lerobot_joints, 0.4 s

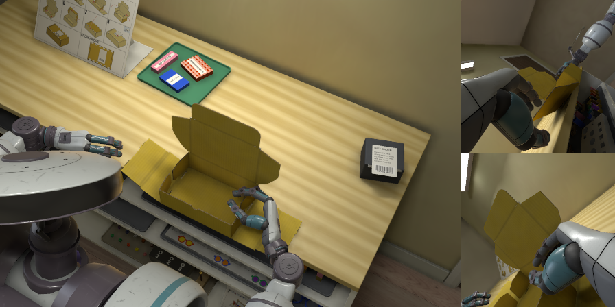R joints 12 13 -5 99 101 -46 -8, 600 -45 901, 1 100 -10, 98 1 20, 14, tips 27 46 151, 30 76 153, 7 86 154. L joints 10 46 0 86 137 -67 -119, 574 381 874, 54 -60 -59, 0 70 -71, 52, tips 21 -22 153, 30 -94 155, 6 -94 154. Torso joints 532. Base. Camera -182 -436 2206, 55 29 -78, 50 -87 3
{"right_j1.pos": 12.4, "right_j2.pos": 12.7, "right_j3.pos": -5.1, "right_j4.pos": 98.7, "right_j5.pos": 101.1, "right_j6.pos": -46.4, "right_j7.pos": -7.9, "right_grip.pos": 12, "right_thumb_x.pos": 26.8, "right_thumb_y.pos": 46.1, "right_thumb_z.pos": 151.1, "right_index_x.pos": 29.7, "right_index_y.pos": 75.9, "right_index_z.pos": 153.4, "right_middle_x.pos": 7.4, "right_middle_y.pos": 85.8, "right_middle_z.pos": 154.1, "left_j1.pos": 9.8, "left_j2.pos": 45.9, "left_j3.pos": 0.4, "left_j4.pos": 86.5, "left_j5.pos": 136.8, "left_j6.pos": -66.9, "left_j7.pos": -119.2, "left_grip.pos": 44, "left_thumb_x.pos": 21.3, "left_thumb_y.pos": -21.9, "left_thumb_z.pos": 153.5, "left_index_x.pos": 29.6, "left_index_y.pos": -93.9, "left_index_z.pos": 154.6, "left_middle_x.pos": 6.1, "left_middle_y.pos": -94.3, "left_middle_z.pos": 154.1, "t1.pos": 532.2, "forward.pos": 0.0, "left.pos": 0.0, "turn_left.pos": 0.0}

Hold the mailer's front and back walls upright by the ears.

{"right_j1.pos": 12.5, "right_j2.pos": 12.2, "right_j3.pos": -4.9, "right_j4.pos": 97.9, "right_j5.pos": 101.7, "right_j6.pos": -46.6, "right_j7.pos": -8.3, "right_grip.pos": 10, "right_thumb_x.pos": 22.8, "right_thumb_y.pos": 46.8, "right_thumb_z.pos": 150.6, "right_index_x.pos": 29.8, "right_index_y.pos": 72.8, "right_index_z.pos": 153.3, "right_middle_x.pos": 6.0, "right_middle_y.pos": 83.8, "right_middle_z.pos": 153.6, "left_j1.pos": 11.1, "left_j2.pos": 45.7, "left_j3.pos": -2.5, "left_j4.pos": 92.4, "left_j5.pos": 134.7, "left_j6.pos": -62.5, "left_j7.pos": -115.6, "left_grip.pos": 43, "left_thumb_x.pos": 21.3, "left_thumb_y.pos": -22.1, "left_thumb_z.pos": 153.5, "left_index_x.pos": 29.6, "left_index_y.pos": -93.9, "left_index_z.pos": 154.6, "left_middle_x.pos": 6.1, "left_middle_y.pos": -93.8, "left_middle_z.pos": 154.3, "t1.pos": 530.7, "forward.pos": 0.0, "left.pos": 0.0, "turn_left.pos": 0.0}
